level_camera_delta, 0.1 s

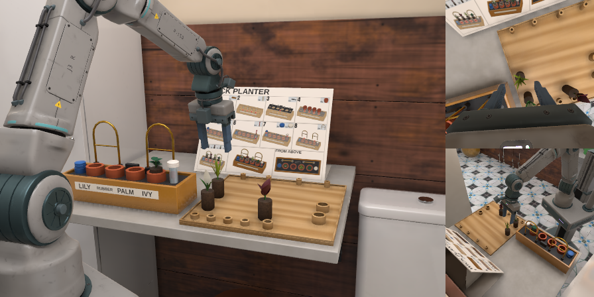R -23 274 1075, 9 98 15, 84 0 -54, 62. Camera 427, -1 25 97, 100 2 0

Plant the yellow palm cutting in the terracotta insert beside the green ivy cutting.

R502513500500499500500
